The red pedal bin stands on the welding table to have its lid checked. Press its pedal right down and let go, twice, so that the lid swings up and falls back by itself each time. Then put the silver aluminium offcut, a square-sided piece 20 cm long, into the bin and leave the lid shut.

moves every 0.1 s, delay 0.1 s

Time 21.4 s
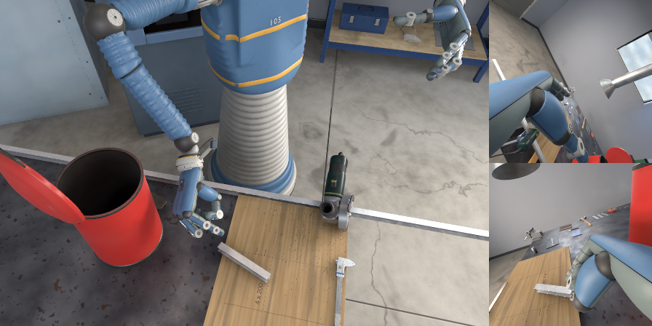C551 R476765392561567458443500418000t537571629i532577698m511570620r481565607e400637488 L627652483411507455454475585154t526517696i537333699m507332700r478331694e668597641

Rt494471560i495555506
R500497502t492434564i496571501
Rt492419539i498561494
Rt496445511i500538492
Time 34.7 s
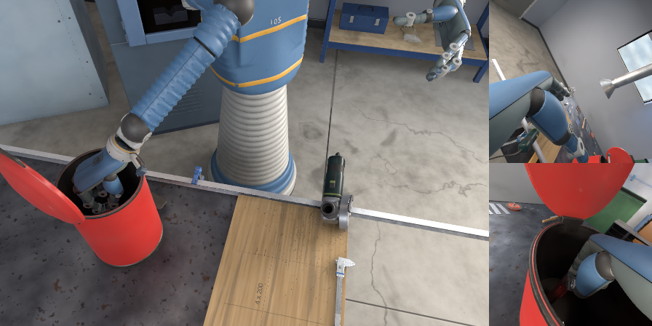C551 R390744401497599488402495479000t527564696i530586698m511572601r481569590e490622484 L626652482411507455454475585154t526517696i537333699m507332700r478331694e668597641

hold
hold
R500497501500500501500t505516494i503484493
Rt501504499i501496499
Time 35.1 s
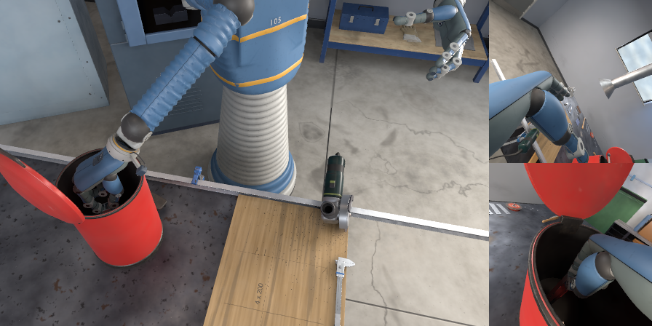C551 R390743401497599488402495479000t527564696i531586698m511572601r481569590e490622484 L626652483411507455454475585154t526517696i537333699m507332700r478331694e668597641

R500496501t500499500i500501500
R500495502t500498500i500502500
R500494502t500497500i499503500
R500492502t500494500i499506500m500499502r500499502
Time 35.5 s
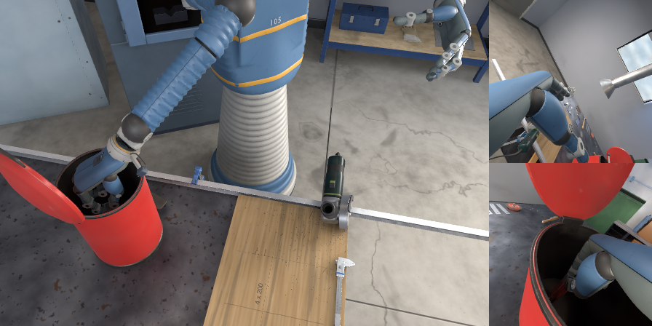C551 R390743401497599488402494479000t526561696i530588699m511572602r481569590e491622484 L626652482411507455455475585154t526517696i537333699m507332700r478331694e668597641

R500482503499500500500t500482501i497516501m500497506r500498507
R501469503498500499500t500471501i497522501m500496509r500498508
R501451504497500499500t501461500i497529501m500499511r500499509
R501436505496500499500t501457497i498528500m500500507r500499508
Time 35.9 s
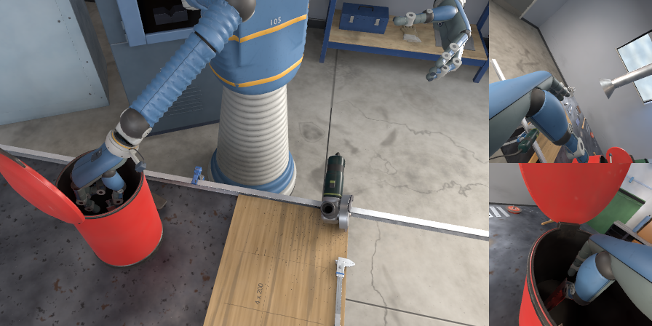C551 R390736401497599486402494479031t526532698i527611700m511568611r481566599e491616487 L626652482411507455455475585154t526517696i537333699m507332700r478331694e668597641

R500427506496500499500t501465496i499521500r500498507
R500423506495499499500t501477497m499501506
R500423505495497501500t501494498r500499502
R500425503495493502500t505495500r500500501
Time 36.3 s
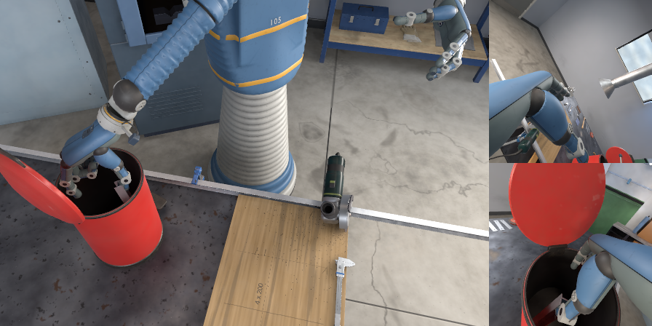C551 R390712402497598480403493479077t527497694i526631700m510570618r481564606e492601495 L627652483411507455455475585154t526517696i537333699m507332700r478331694e668597641

R499433501496488505500t503505501
R499442499496483508500t500509502
R498452498496480510500t497514501
R498457497495478511500t497513501
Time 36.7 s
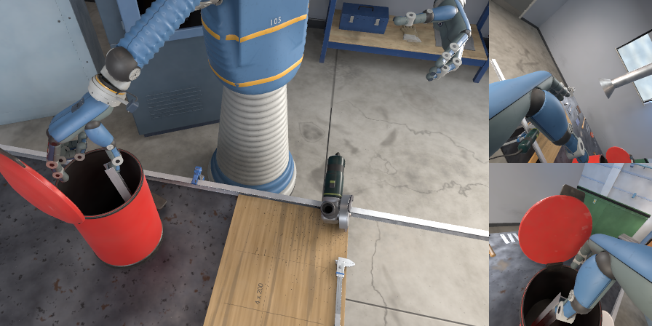C551 R389693401493597475408484463069t528506696i526632700m510570620r481565606e488586506 L626652483411507455455475586154t526517696i537333699m507332700r478331694e668597641

R498453495495478511500t498512500
R497444493496478510500t499510500
R497434492496480509500t499508500
R495428492497483508500t500505501
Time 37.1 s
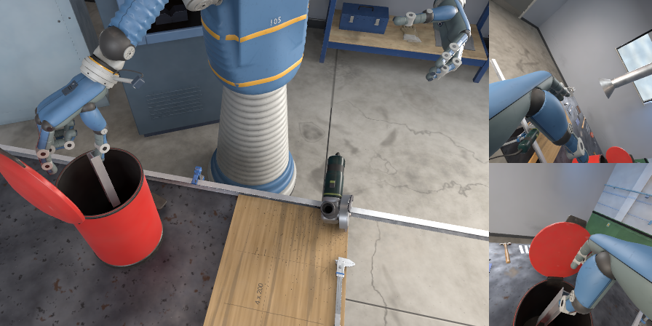C551 R388677398488594469423471443056t526518696i526632700m510570620r481565606e476572518 L626652482411507455455475586154t526517696i537333699m507332700r478331694e668597641

R495425491497486506500t500504501
R495423490497488506500
R495423490497489505500t500502501
R493426489497489505500t500500501
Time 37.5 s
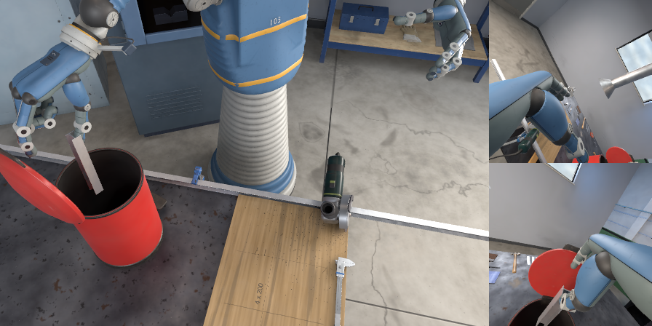C551 R386653394486592464435464433053t526521697i526632700m510570620r481565606e466562529 L626652483411507455455475585154t526517696i537333699m507332700r478331694e668597641

R488436482497490504500
R482451473497492504500t500499500
R477474466
R476496464t501499500
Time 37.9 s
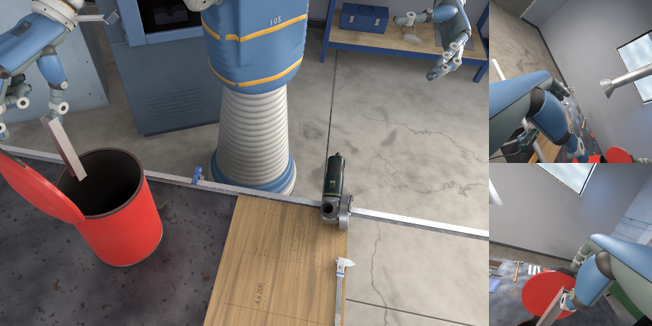C551 R381636386485591462443461428055t526520698i526632700m510570620r481565606e454561531 L626652483411507455454475585154t526517696i537333699m507332700r478331694e668597640

R482516472t501499500
R490527485t501499500
R500530501t500499500
R509527515t500499500
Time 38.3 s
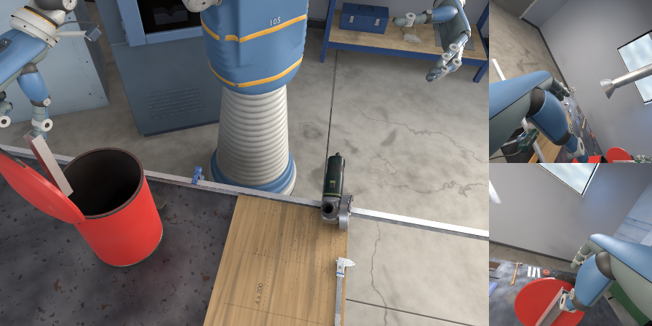C551 R376643378486591462444461427056t527518698i526632700m510570620r481565606e449565525 L626652482411507455454475585154t526517696i537333699m507332700r478331694e668597641

R516518528
R522508536
R525502541
R526500543
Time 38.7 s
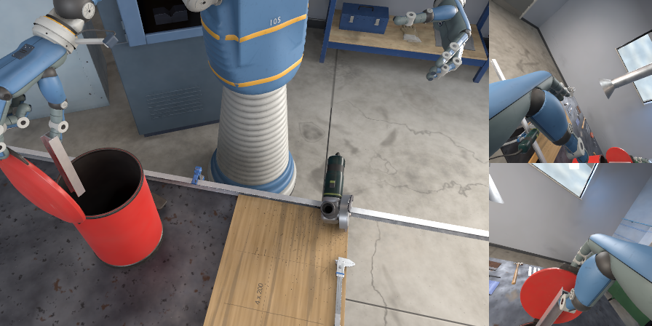C551 R382648388484590459444458429058t527518698i526632700m510570620r481565606e455561531 L627652483411507455455475585154t526517696i537333699m507332700r478331694e668597641

R528503546i500499500
R529505548
R531507552
R532506555502499500500
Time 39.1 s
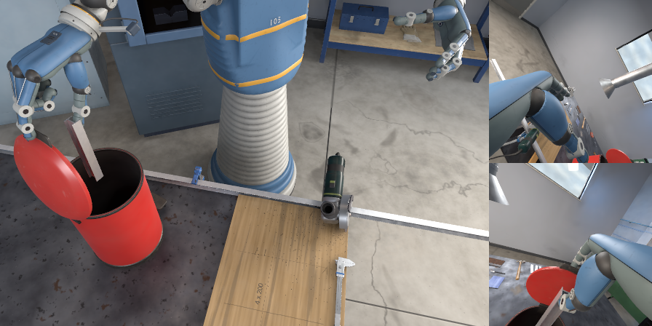C551 R392649402484590458444457429058t527517698i526632700m510570620r481565606e463556542 L626652482411507455455475585154t526517696i537333699m507332700r478331694e668597640

R532498561500498501500
R532491563499497502500
R528486559499496502500
R523486552499496502500e523494545
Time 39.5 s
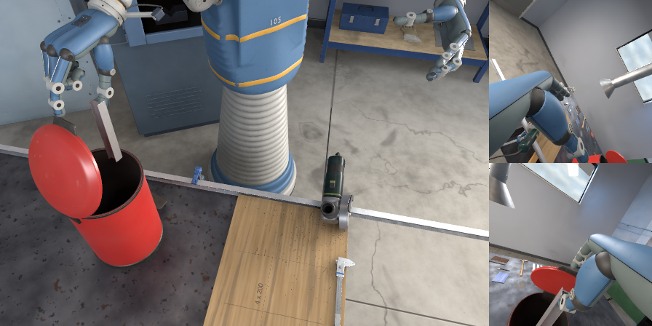C551 R402648421482587455447453429058t527517698i526632700m510570620r481565606e472552560 L627652483411507455455475586154t526517696i537333699m507332700r478331694e668597640

R519487544499497501500e531499535
R518489541500497501500t500501500e539504529
R518489539500497501500e543507528
R515491532500498501500e536507522
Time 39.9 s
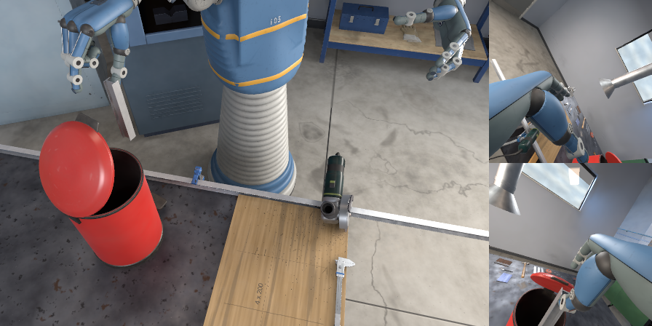C551 R408644434482586452451449429058t526517698i526632700m510570620r481565606e483552572 L627652483411507455455475585154t526517696i537333699m507332700r478331694e668597640

R509494522e523505512
Re510503503
hold
hold
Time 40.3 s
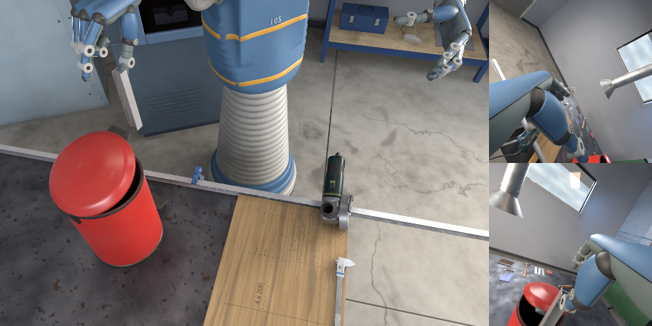C551 R411643439481585451452449429058t526517698i526632700m510570620r481565606e488553577 L627652483411507455455475585154t526517696i537333699m507332700r478331694e668597640

hold
R499498501
Rt500502500
hold
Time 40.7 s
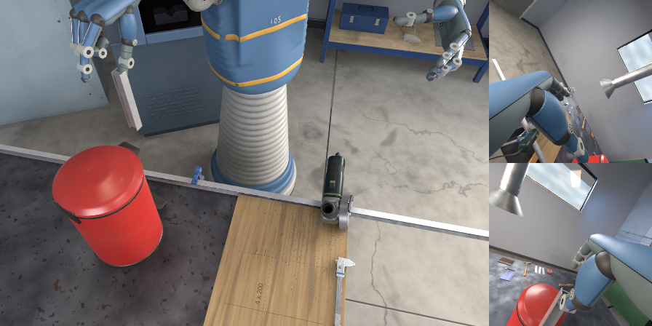C551 R411643439482586452452449428057t526517698i526632700m510570620r481565606e488553577 L627652483411507455455475585154t526517696i537333699m507332700r478331694e668597640

hold
hold
R503500499501503499500i500497500
R507502496502506497500t500501500i500495500
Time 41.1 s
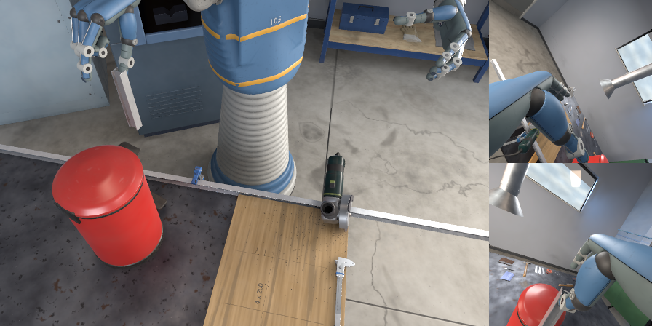C551 R411643439482586452452450428057t526518698i526631700m510570620r481565606e488553577 L627652483411507455455475585154t526517696i537333699m507332700r478331694e668597640

R512505494502509497500t499500500i500495500
R515506492502510496500t499500500i500495500
R516506492502511497500t500501500i500495500
R516505492503511497500t501500500i500495500
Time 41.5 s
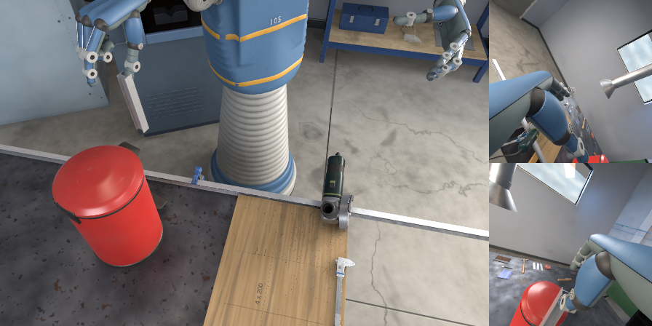C551 R415645436481588456442454433054t526518698i526625700m510570620r481565606e498557572 L627652482411507455454475585154t526517696i537333699m507332700r478331694e668597640

R515506493503511497500i500495500
R515506493503511496500i500495500
R515507493502511496500i500495500
R515506492502510496500t500501500i500495500e524516482
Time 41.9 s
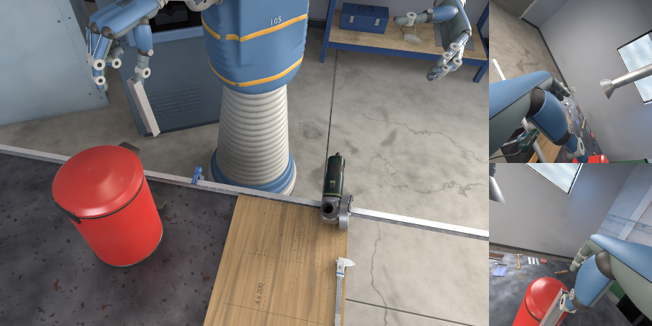C551 R420648434479590462432459440052t527517698i527620700m510570619r481565606e508562568 L627652483411507455454475585154t526517696i537333699m507332700r478331694e668597640

R515507491503510497500i500495500e518514482
R514506491503511497500i500495500e513511483
R514506491503511496500i500494500e512511482
R514506492502511496500i500494500e511511481
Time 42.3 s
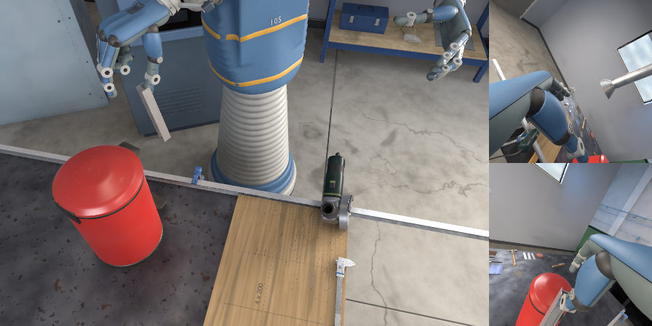C551 R425651431479592467423463448049t526518698i527615700m510570619r481565606e513566563 L627652483411507455454475585154t526517696i537333699m507332700r478331694e668597641

R514506492502510496500i500494500e511511480
R514506492503510496500i500494500e510512479
R515507492503510496500i500494500e509512478
R514507492503510496500i501494500e508512477
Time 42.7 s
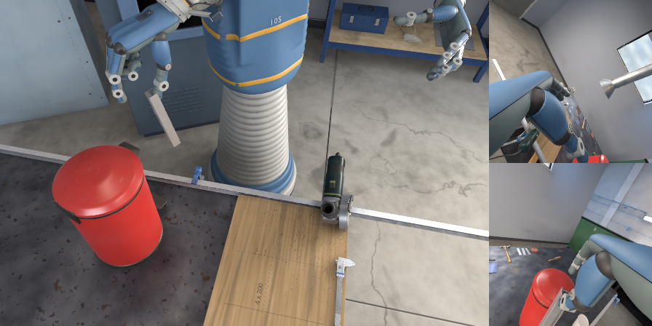C551 R430653429479594472416468457045t526518698i528608700m510570619r481565606e516569558 L627652483411507455454475585154t526517696i537333699m507332700r478331694e668597641

R514507492503510496500i501494500
R514506492503511496500i501494500
R514507491503511495500i500494500e500508476
R514507491502510495500i500494500e493504476
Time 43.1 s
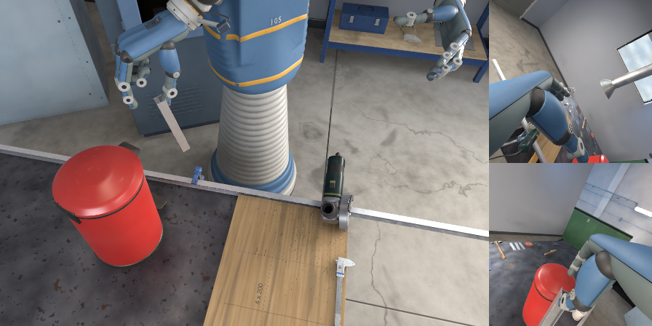C551 R435656426480595478409473467041t526518698i529601700m510570619r481565606e518572552 L627652483411507455454475585154t526517696i537333699m507332700r478331694e668597641

R513507491502510495500i500494500e487500476
R513507492503510496500i501494500e484499475
R513506492503510496500i501494500
R513507492503510495500i501494500
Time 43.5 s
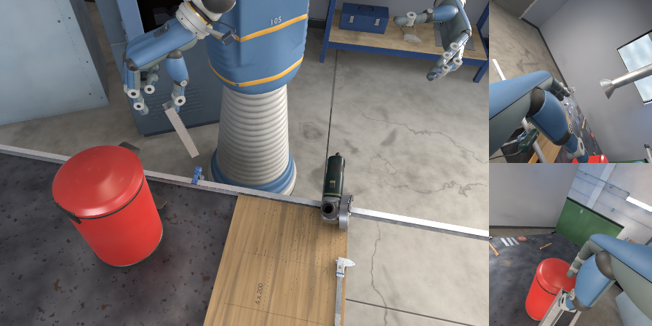C551 R440659423482597483405478478038t526518698i530593701m510570620r481565606e515572546 L627652483411507455454475585154t526517696i537333699m507332700r478331694e668597641

R513506492502510495500i500494500
R511506493502509495500i500494500
R507503495t500508500i500498499
R503501498t500512500i501496498m500500498r500500498
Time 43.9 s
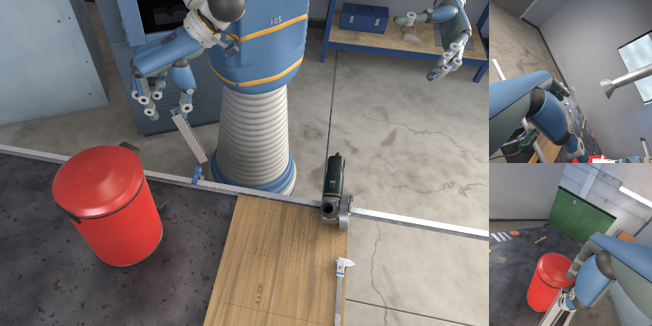C551 R444661421484598487402483488033t526519698i530586701m510570620r481565606e514574540 L627652483411507455454475585154t526517696i537333699m507332700r478331694e668597641

Rm501500495r500501496
Rt501509499i501495499m501499495r500500495
Rt500506499i500495499m500500495r500500496
R500498501500500500500t500506499i501494499m500500496r500501496
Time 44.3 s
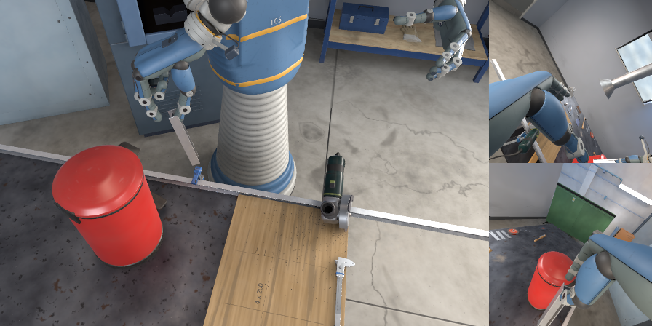C551 R444662420485598487402483488018t527532697i531582699m511570614r481565601e513574540 L627652483411507455455475585154t526517696i537333699m507332700r478331694e668597641

Rt500506499i501494499m500500496r500501496
Rt500506499i501494499m500500496r500501496
Rt500506500i501494499m500501496r500501497
Rt500507500i501494499m500501496r500501497
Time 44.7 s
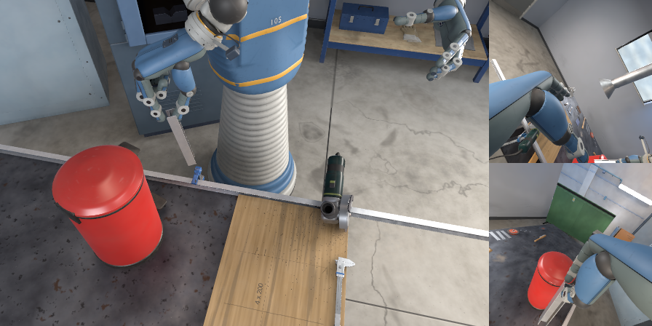C551 R445662420485598487402483488008t527538697i532575698m511570609r481566596e513575539 L627652483411507455455475585154t526517696i537333699m507332700r478331694e668597641

R498499502t501507499i501495498m500501496r500501497
R497499502t500509499i500496498r500501497
Rt500509499i500497499m500501497r500501497
R498499502t500510498m500501497
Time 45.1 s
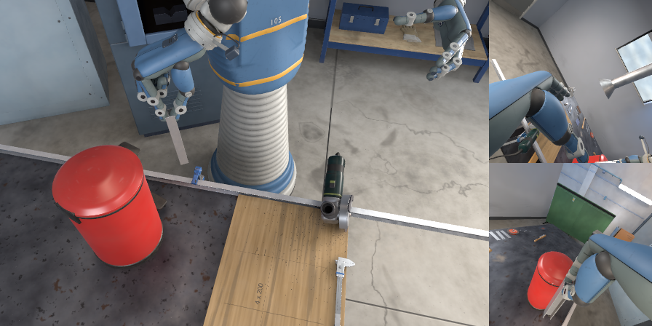C551 R444662420485598487402483488001t527543697i533568695m511571605r481568593e513574539 L627652483411507455455475585154t526517696i537333699m507332700r478331694e668597641

Rt501510498r500501498
Rm500500498
hold
Rt501507499i501497499r500500499
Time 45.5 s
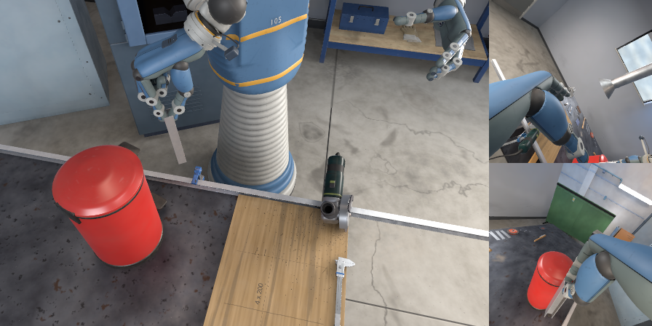C551 R444662420485598487402483488000t527546697i533571696m511572602r481569591e513574540 L627652483411507455455475585154t526517696i537333699m507332700r478331694e668597641

Rr499499503
hold
hold
Rr499499503
hold
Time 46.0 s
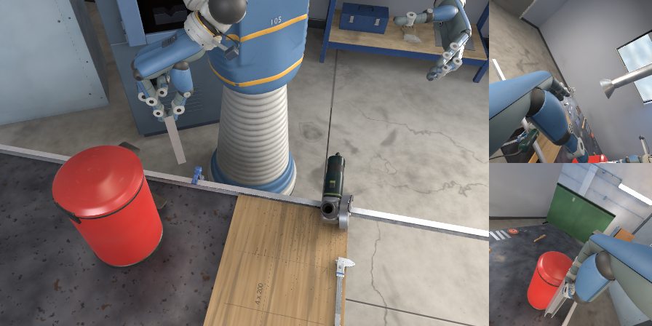C551 R444662420485598487402483488000t527546697i533571696m511572602r480568594e513574540 L627652483411507455455475585154t526517696i537333699m507332700r478331694e668597641

Rr499500503
Rr499500503
Rr499500503
Rr499500503
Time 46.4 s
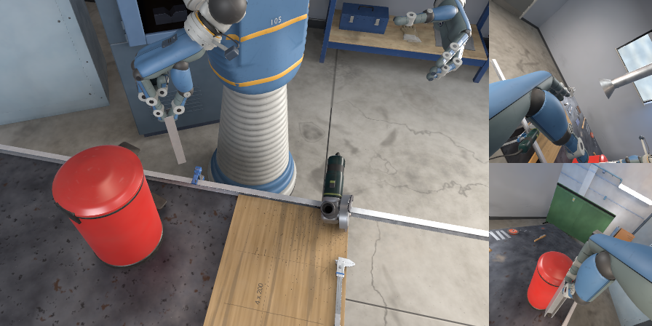C551 R444662420485598487402483488000t527546697i533571696m511572602r479567598e513574540 L627652483411507455455475585154t526517696i537333699m507332700r478331694e668597641

Rr499500503
Rr500500503
Rr500500503
Rr500500503
Rr500500503
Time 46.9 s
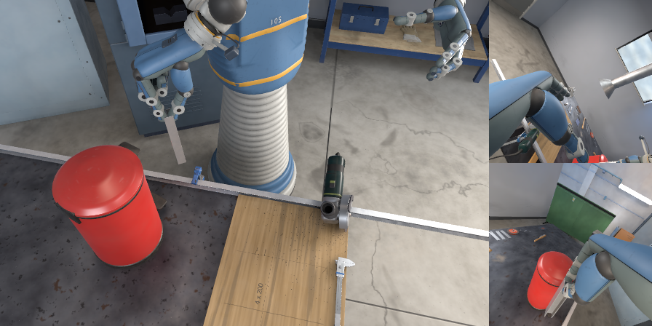C551 R444662420485598487402483488000t527546697i533571696m511572602r478567604e513574540 L627652483411507455455475585154t526517696i537333699m507332700r478331694e668597641

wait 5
Rr501498499
hold
hold
Rr501499498
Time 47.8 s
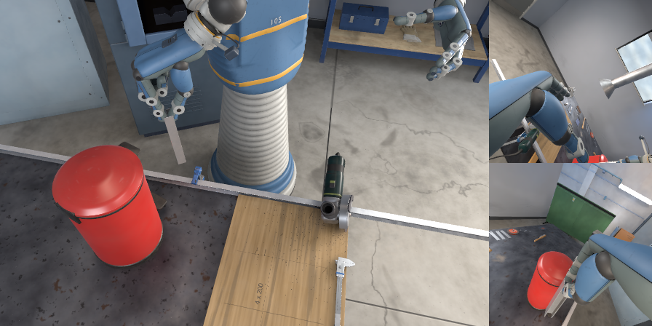C551 R444662420485598487402483488000t527546697i533571696m511572602r479565603e513574540 L627652483411507455455475585154t526517696i537333699m507332700r478331694e668597641

Rr501499498
hold
Rr501499498
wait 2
R500509504497499495500
R501521507493498491500
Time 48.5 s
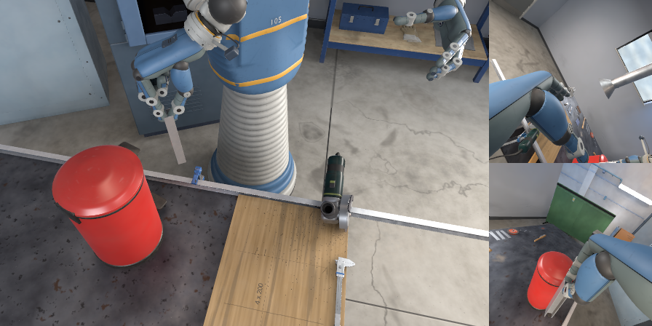C551 R444662420485598487402483488000t527546697i533571696m511572602r481564601e513574540 L627652483411507455455475585154t526517696i537333699m507332700r478331694e668597641

R501534511489498486500
R502542514486497483500
R503547515485497480500
R503549516484497480500
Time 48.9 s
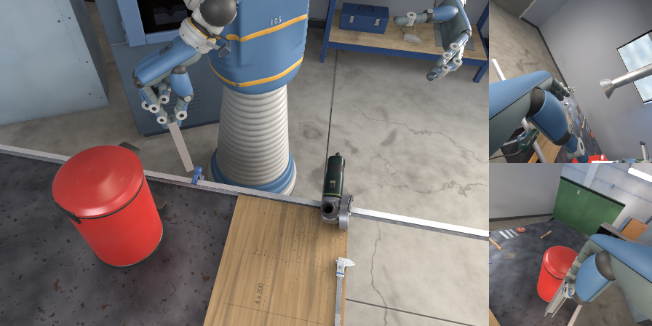C551 R446673422500597476401497486000t527546697i533571696m511572602r481564601e508569545 L627652483411507455455475586154t526517696i537333699m507332700r478331694e668597641

R504549515484497479500
R504550515484497479500
R504551515484497479500
R503552516485497480500
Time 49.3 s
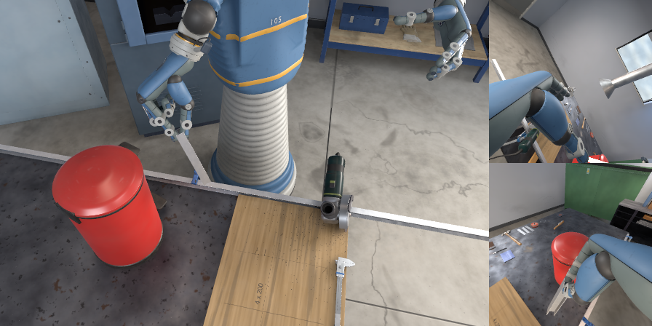C551 R449689425523588459403516480000t527546697i533571696m511572602r481564601e495562545 L627652483411507455455475585154t526517696i537333699m507332700r478331694e668597641

R503552515485497480500
R503552515485497479500e421501454
R501552512485497479500e417512444
R499552510485497479500e420526435
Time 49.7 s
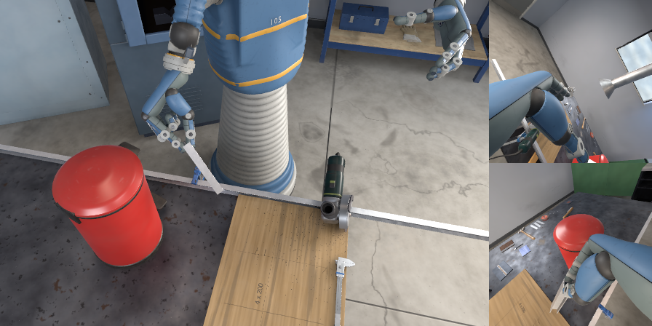C551 R451706429542573446409532472000t526547697i533571696m511572602r481564601e471561533 L627652483411507455455475585154t526517696i537333699m507332700r478331694e668597640

R495551505485497479500e424541427
R491549501485497479500e428553425
R486543497487497480500e429557434
R484534495489497483500e432554450
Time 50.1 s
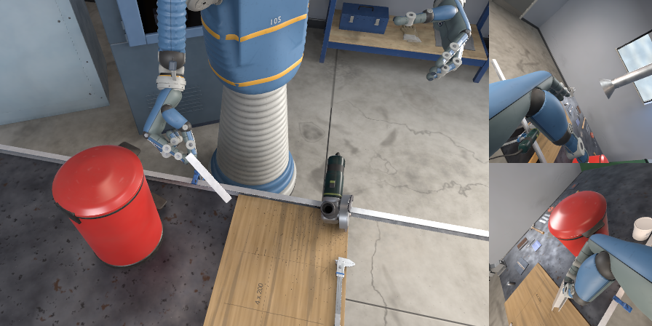C551 R450721429559552438419545462000t526547697i533571696m511572602r481564601e447575510 L627652483411507455454475585154t526517696i537333699m507332700r478331694e668597641

R486521497e451538469
R492510500496500494500e474521484
R497501502
hold
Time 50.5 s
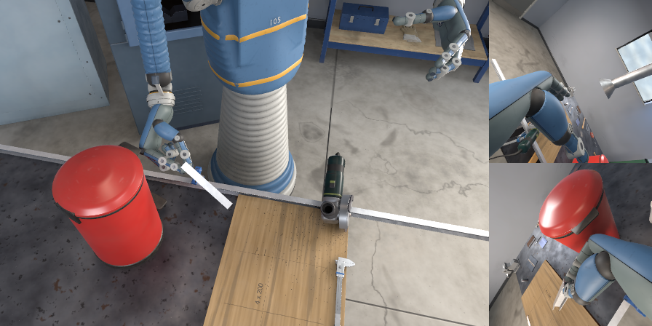C551 R447728427566539435426552456000t526547697i533571696m511572602r481564601e434584503 L626652482411507455454475585154t526517696i537333699m507332700r478331694e668597641

R501498502
hold
R497498498
R494497494
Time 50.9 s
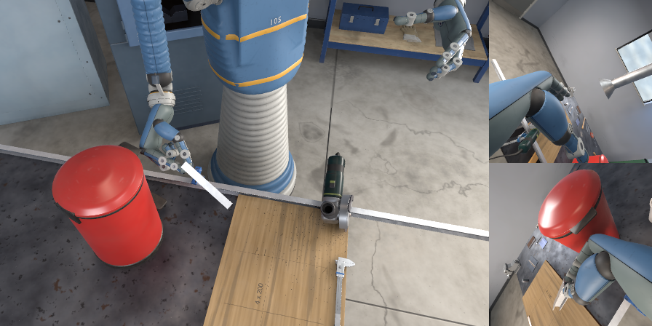C551 R447728427565539435426552457000t526547697i533571696m511572602r481564601e434584503 L627652483411507455455475585154t526517696i537333699m507332700r478331694e668597641

R492493490
R492490489
R494485491
R497481496
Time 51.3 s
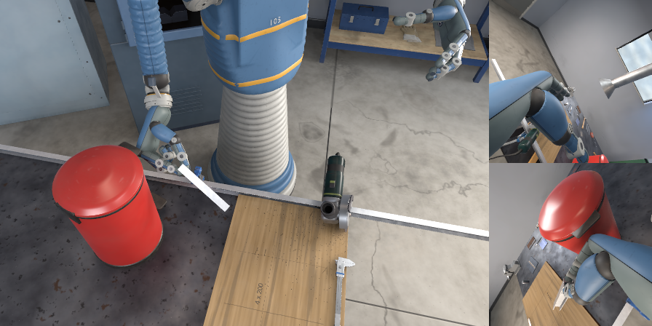C551 R444727423565539435426552457000t526547697i533571696m511572602r481564601e432583505 L626652482411507455455475585154t526517696i537333699m507332700r478331694e668597641

R499478499
R499477501
R499475500499501501500e512485512
R499474499499501501500e515484513
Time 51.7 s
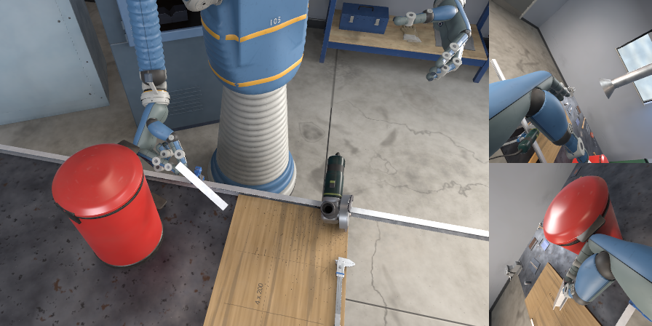C551 R444721422565539435426552457000t526547697i533571696m511572602r481564601e432578510 L627652483411507455455475585154t526517696i537333699m507332700r478331694e668597641

R498470497499502501500
R497468496499502501500
R496464494498502501500
R495462493498502501500
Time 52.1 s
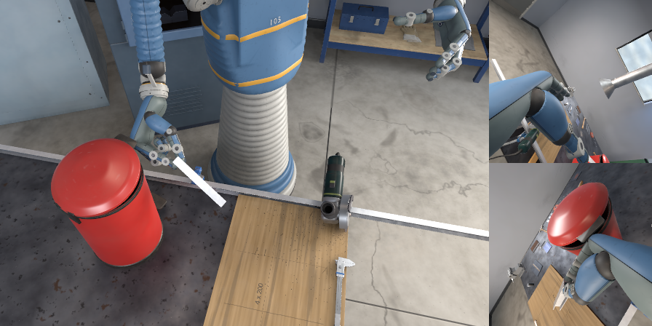C551 R443712421563539433425551458000t526547697i533571696m511572602r481564601e435571517 L626652482411507455455475585154t526517696i537333699m507332700r478331694e668597640

R493458489498502501500
R490454485498503501500e511481526
R488450481498503502500
R486449478498503502500
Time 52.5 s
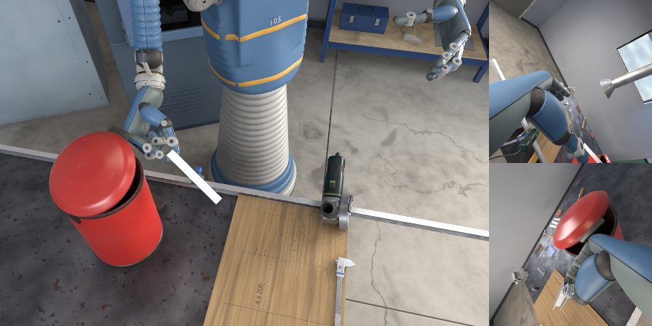C551 R440700416561538431423550459000t526547697i533571696m511572602r481564601e437564527 L626652483411507455455475585154t526517696i537333699m507332700r478331694e668597640

R484449475498503502500
R482450473497503502500
R481452471497503502500
R480453469497503502500e502496507
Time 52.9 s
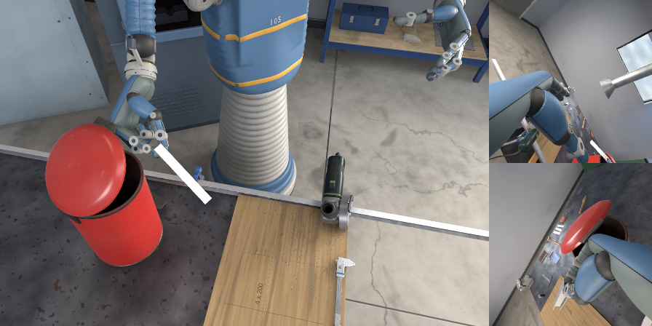C551 R435684408558538428421547461000t526547697i533571696m511572602r481564601e435560536 L626652483411507455455475585154t526517696i537333699m507332700r478331694e668597640

R479456467497504501500
R478458466497504502500
R477461464497504502500
R475464462497504502500
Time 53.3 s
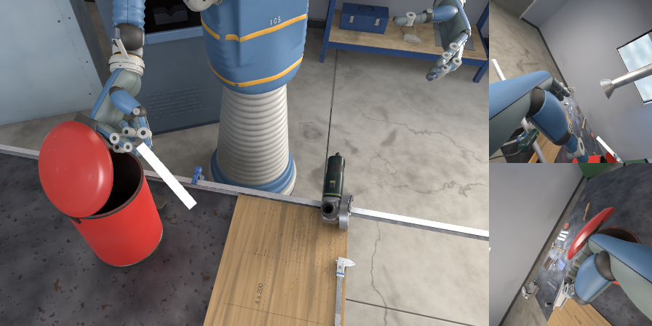C551 R428671396555537425419545463000t526547697i533571696m511572602r481564601e433560538 L626652483411507455454475585154t526517696i537333699m507332700r478331694e668597640

R474467460497504502500
R473470459497504501500
R474474460497504501500
R475478462497504501500
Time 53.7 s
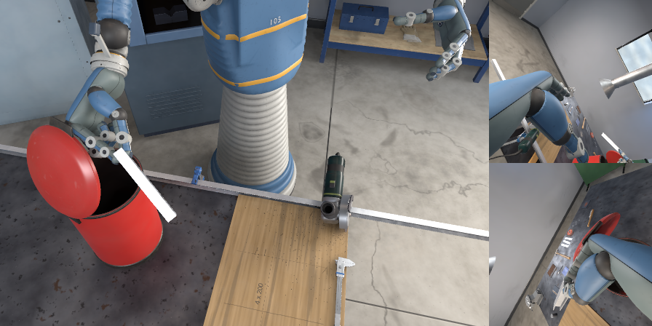C551 R419661382552536423417543465000t526547697i533571696m511572602r481564601e428563535 L626652483411507455454475585154t526517696i537333699m507332700r478331694e668597641

R477483465497504502500
R478486467
R480489469497503501500
R480490471497503501500
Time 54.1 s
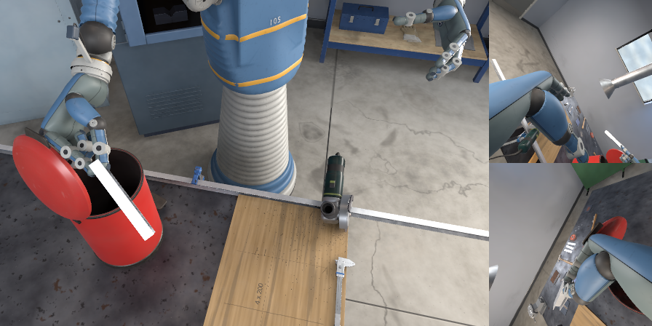C551 R411656370549536420415542467000t526547697i533571696m511572602r481564601e424567528 L626652482411507455454475585154t526517696i537333699m507332700r478331694e668597641

R484493477
R490494487
R496496495498502500500
R499497501
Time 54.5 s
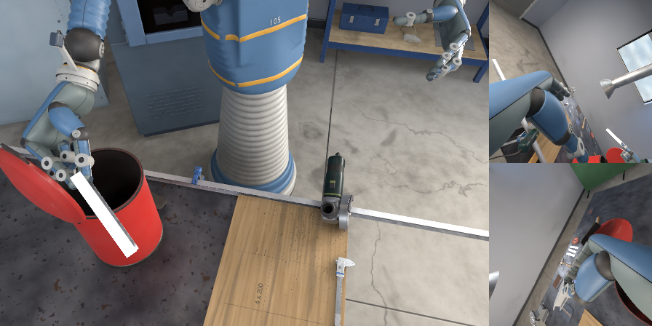C551 R406655362547535419415541468000t526547697i533571696m511572602r481564601e422570525 L626652482411507455454475585154t526517696i537333699m507332700r478331694e668597641

hold
hold
hold
hold
